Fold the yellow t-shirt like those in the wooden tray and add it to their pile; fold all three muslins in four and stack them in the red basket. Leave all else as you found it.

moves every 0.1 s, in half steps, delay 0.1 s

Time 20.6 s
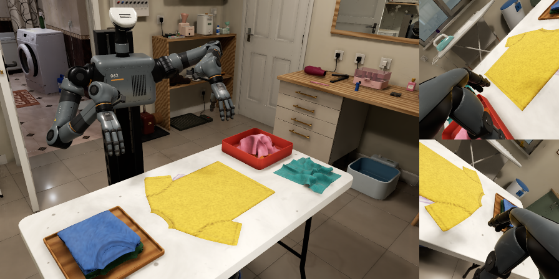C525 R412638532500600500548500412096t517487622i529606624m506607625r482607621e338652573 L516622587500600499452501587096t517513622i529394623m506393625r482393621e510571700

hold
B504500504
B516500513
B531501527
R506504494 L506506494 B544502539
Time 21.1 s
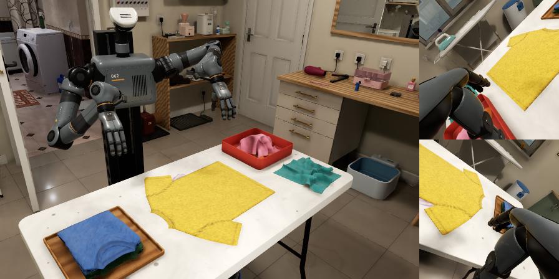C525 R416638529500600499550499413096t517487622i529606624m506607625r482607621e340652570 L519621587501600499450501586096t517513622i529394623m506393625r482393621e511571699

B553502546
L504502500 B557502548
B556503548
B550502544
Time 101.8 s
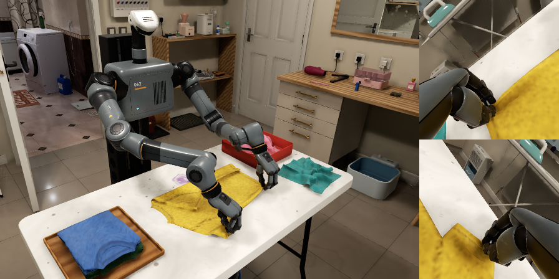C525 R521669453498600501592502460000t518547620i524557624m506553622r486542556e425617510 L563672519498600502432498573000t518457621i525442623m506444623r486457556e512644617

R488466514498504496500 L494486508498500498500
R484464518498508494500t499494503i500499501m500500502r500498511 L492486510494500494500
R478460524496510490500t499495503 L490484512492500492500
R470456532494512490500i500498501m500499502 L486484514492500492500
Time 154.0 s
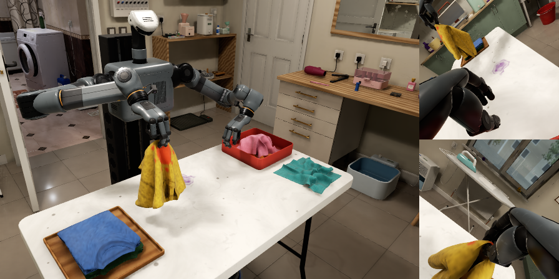C525 R467603472515598484567478429000t517544621i524558625m506556624r486543556e356589504 L531650567494600493567509574030t517476624i526430625m506430625r487460567e528630667

R515520564508498508500
R511518558508498506500
R507516552508500506500
R505514548506500506500
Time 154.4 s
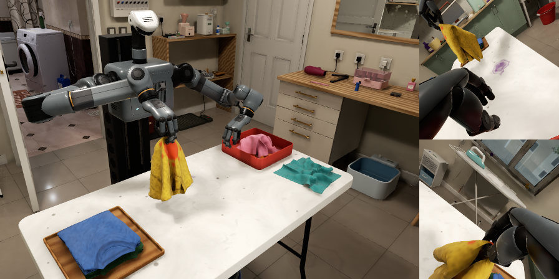C525 R471607486510599489568485428000t517544621i524558625m506556624r486543556e361591502 L531650567494600493566509574030t517476624i526430625m506430625r487460567e528630667

R503516544506500506500
R501516540508500506500
R499516536508500508500
R497518536508500508500
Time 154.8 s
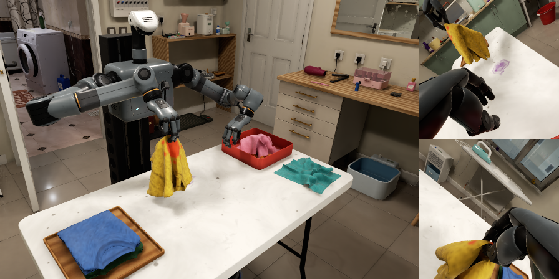C525 R471610496506600494568492427000t517544621i524558625m506556624r486543556e365592500 L531650567494600493567509574030t517476624i526430625m506430625r487460567e528630667

R494516530508500506500
R492514524506500506500
R494510516504500504500
hold
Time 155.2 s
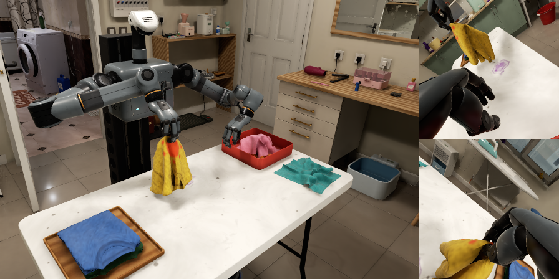C525 R470614502500600499568499427000t517544621i524558625m506556624r486543556e367593500 L531650567494600493566509574030t517476624i526430625m506430625r487460567e528630667

hold
hold
hold
hold
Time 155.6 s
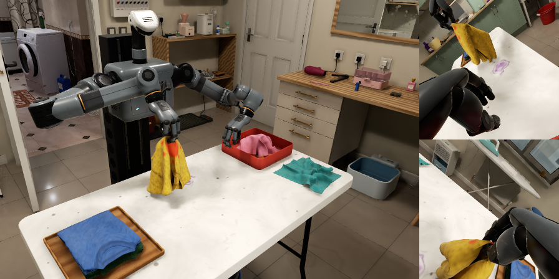C525 R470615503500600500568500427000t517544621i524558625m506556624r486543556e367593499 L531650567494600493566509574030t517476624i526430625m506430625r487460567e528630667

hold
hold
hold
hold
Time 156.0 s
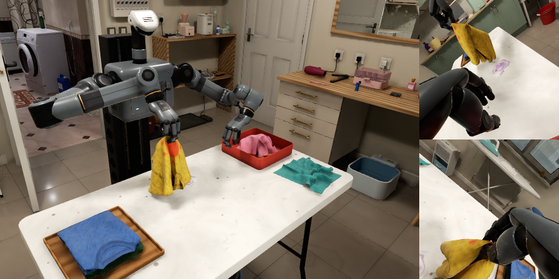C525 R470615503500600500568500427000t517544621i524558625m506556624r486543556e367593500 L531650567494600493566509574030t517476624i526430625m506430625r487460567e528630667

hold
hold
hold
hold
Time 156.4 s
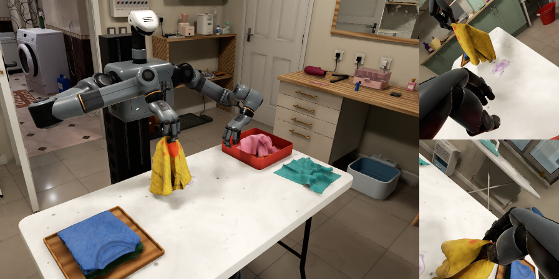C525 R470615503500600500568500427000t517544621i524558625m506556624r486543556e367593500 L531650567494600493566509574030t517476624i526430625m506430625r487460567e528630667

hold
hold
hold
hold
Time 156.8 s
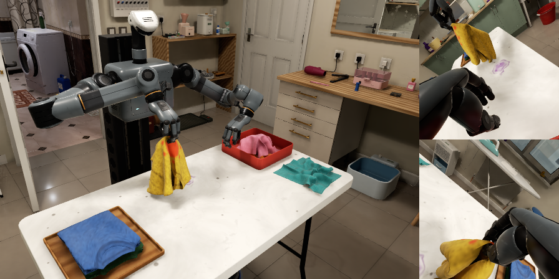C525 R470615503500600500568500427000t517544621i524558625m506556624r486543556e367593500 L531650567494600493566509574030t517476624i526430625m506430625r487460567e528630667

hold
hold
hold
hold
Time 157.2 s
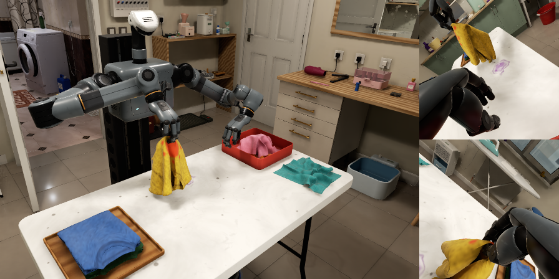C525 R470615503500600500568500427000t517544621i524558625m506556624r486543556e367593499 L531650567494600493566509574030t517476624i526430625m506430625r487460567e528630667

hold
hold
hold
hold
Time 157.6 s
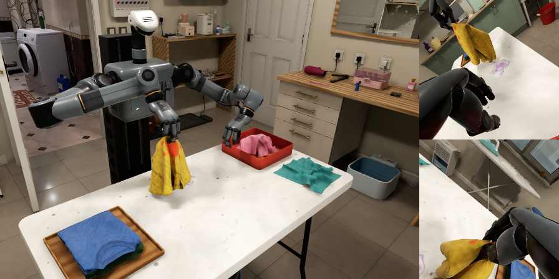C525 R470615503500600500568500427000t517544621i524558625m506556624r486543556e367593499 L531650567494600493566509574030t517476624i526430625m506430625r487460567e528630667

hold
hold
hold
hold
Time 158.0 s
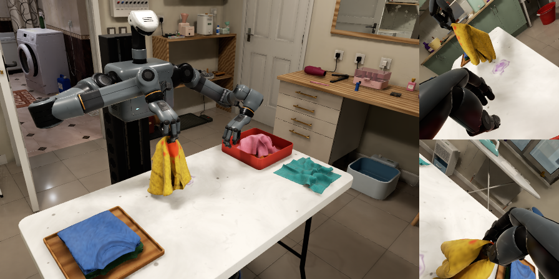C525 R470615503500600500568500427000t517544621i524558625m506556624r486543556e367593499 L531650567494600493566509574030t517476624i526430625m506430625r487460567e528630667

hold
hold
hold
hold
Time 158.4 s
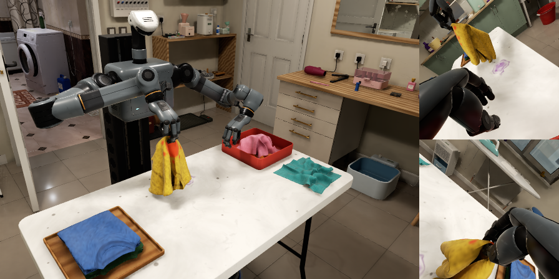C525 R470615503500600500568500427000t517544621i524558625m506556624r486543556e367593499 L531650567494600493566509574030t517476624i526430625m506430625r487460567e528630667

hold
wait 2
B499500500
B490500500
B474500500
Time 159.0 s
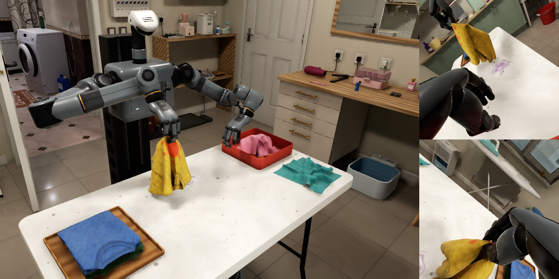C525 R470615503500600500568500427000t517544621i524558625m506556624r486543556e367593500 L531650568494600493566509574030t517476624i526430625m506430625r487460567e528630668

B459500499
B451500498
L494494506500500498500 B449500498
B454500498
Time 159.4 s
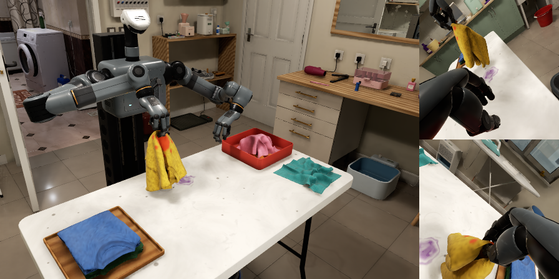C525 R457614517500600500569500427000t517544621i524558625m506556624r486543556e357593510 L518649581494600493566509574030t517476624i526430625m506430625r487460567e518630679

B466500498
B483500499
hold
hold
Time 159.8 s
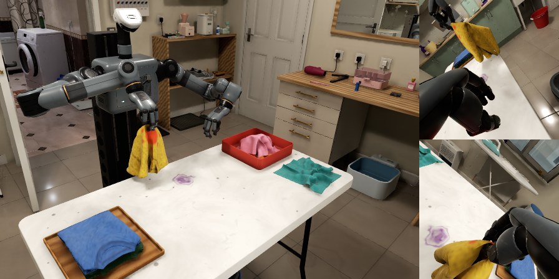C525 R448614526500600499568499427000t517544621i524558625m506556624r486543556e346593522 L510649590494600493567509574030t517476624i526430625m506430625r487460567e508630689

hold
hold
hold
hold
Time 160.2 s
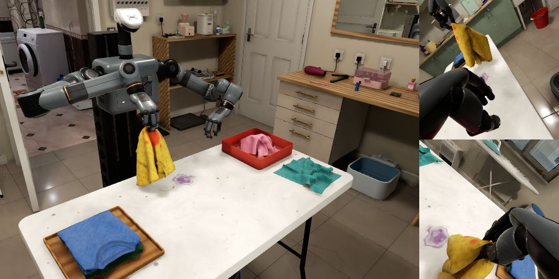C525 R449614525500600500568500427000t517544621i524558625m506556624r486543556e347593521 L510649589494600494567509574030t517476624i526430625m506430625r487460567e508630689

hold
hold
hold
hold
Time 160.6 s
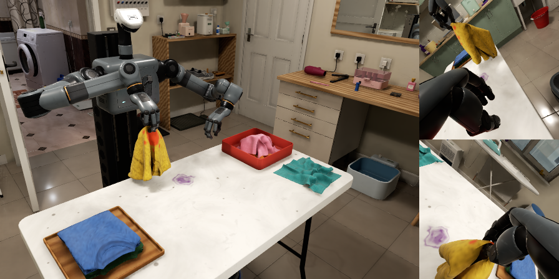C525 R449615525500600500568500427000t517544621i524558625m506556624r486543556e347593521 L511650589494600494567509574030t517476624i526430625m506430625r487460567e508630689

hold
hold
hold
hold
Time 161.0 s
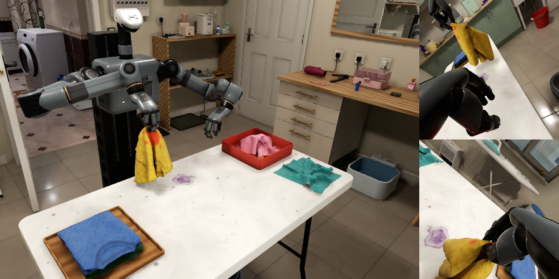C525 R449615525500600500568500427000t517544621i524558625m506556624r486543556e347593521 L511649589494600494567509574030t517476624i526430625m506430625r487460567e508630689

hold
hold
hold
hold
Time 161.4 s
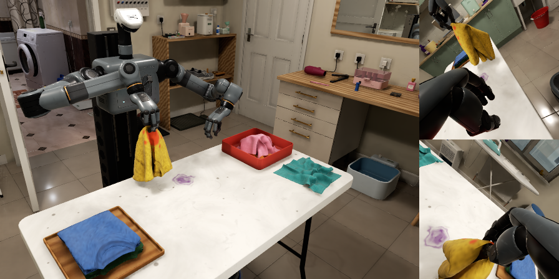C525 R449615525500600500568500427000t517544621i524558625m506556624r486543556e347593521 L511649589494600494567509574030t517476624i526430625m506430625r487460567e508630689

hold
hold
hold
hold
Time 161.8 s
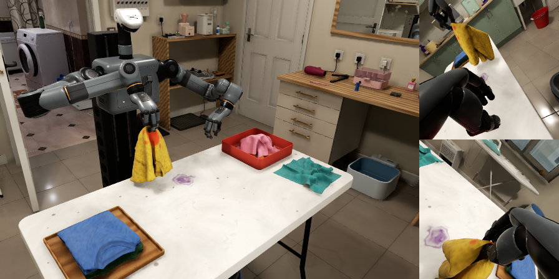C525 R449615525500600500568500427000t517544621i524558625m506556624r486543556e347593521 L510649589494600494567509574030t517476624i526430625m506430625r487460567e508630689

hold
hold
hold
hold
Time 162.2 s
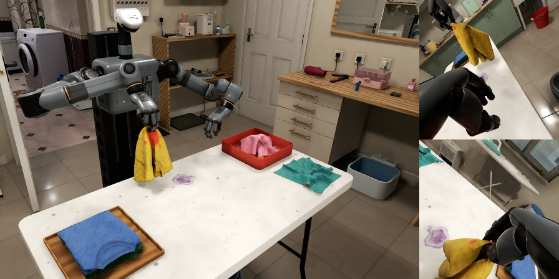C525 R449615525500600500568500427000t517544621i524558625m506556624r486543556e347593521 L510649589494600494567509574030t517476624i526430625m506430625r487460567e508630689

hold
hold
hold
hold
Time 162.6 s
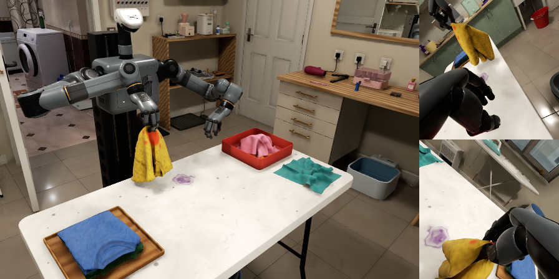C525 R449615525500600500568500427000t517544621i524558625m506556624r486543556e347593521 L510649589494600494567509574030t517476624i526430625m506430625r487460567e508630689

hold
hold
hold
hold
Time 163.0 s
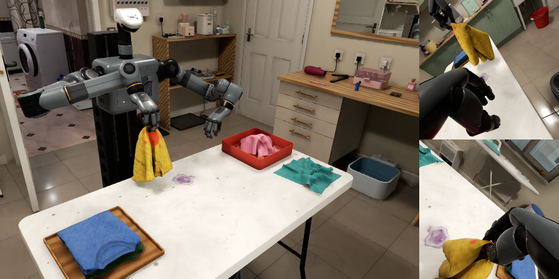C525 R449615525500600500568500427000t517544621i524558625m506556624r486543556e347593521 L510649589494600494567509574030t517476624i526430625m506430625r487460567e508630689

hold
R504512496502500502500
R510526490504500504500
R514532486506500504500
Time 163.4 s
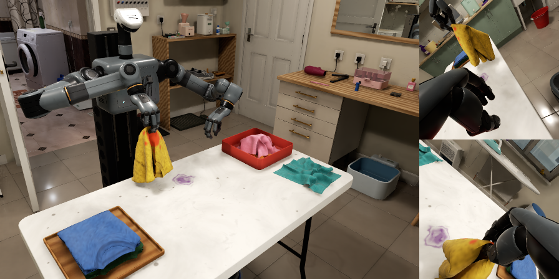C525 R450616524499600501568501427000t517544621i524558625m506556624r486543556e347594521 L510649589494600494567509574030t517476624i526430625m506430625r487460567e508630689

R514532484506500504500
R514530484506500504500
R514528484504500506500
R518528482504500506500
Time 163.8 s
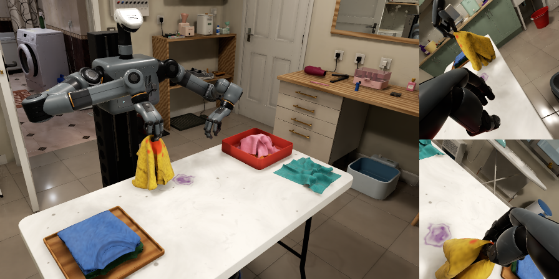C525 R453623521495600505568507427000t517544621i524558625m506556624r486543556e350597520 L510649589494600494567509574030t517476624i526430625m506430625r487460567e508630689

R520528480506500504500
R520528478506500504500
R520530478506500504500
R522530476504500504500
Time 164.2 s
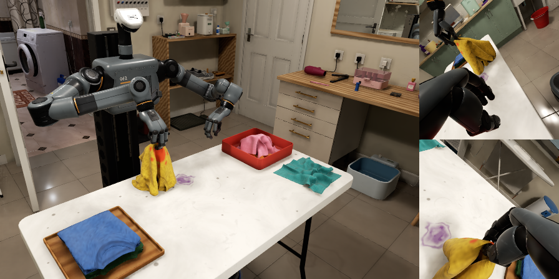C525 R457629517491599509568513428000t517544621i524558625m506556624r486543556e355600520 L510649589494600494567509574030t517476624i526430625m506430625r487460567e508630689

R524532474504500504500
R526532472504500504500
R526534470504500504500
R528536468504500504500
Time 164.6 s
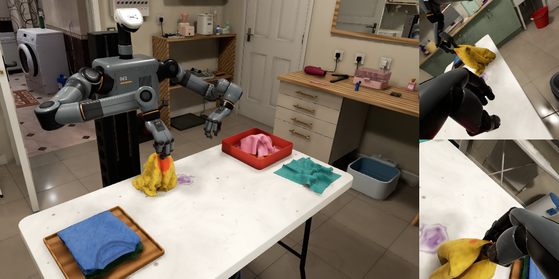C525 R462636511488598513567518428000t517544621i524558625m506556624r486543556e361604519 L511649589494600494567509574030t517476624i526430625m506430625r487460567e508630689

R528536468506500504500
R530536468504500504500
R530536468504500504500
R530536468
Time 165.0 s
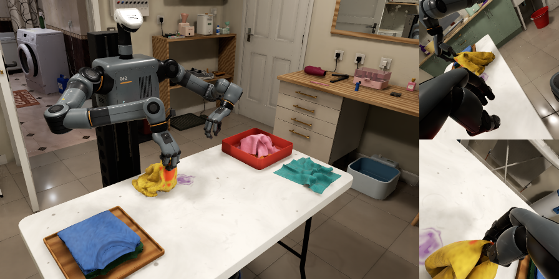C525 R469644504484597517567523429000t517544621i524558625m506556624r486543556e368607519 L510649589494600494567509574030t517476624i526430625m506430625r487460567e508630689

R531534466502500502500
R531536464
R533538465
R535538467500500500500
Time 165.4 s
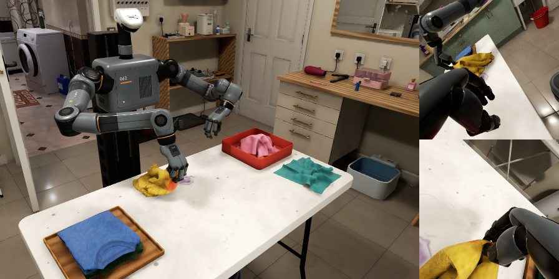C525 R475652497482597519566526430000t517544621i524558625m506556624r486543556e377609520 L510649589494600494567509574030t517476624i526430625m506430625r487460567e508630689

R533536467
R531532466500500500500e540498507
R530530468500500500500
R528528470
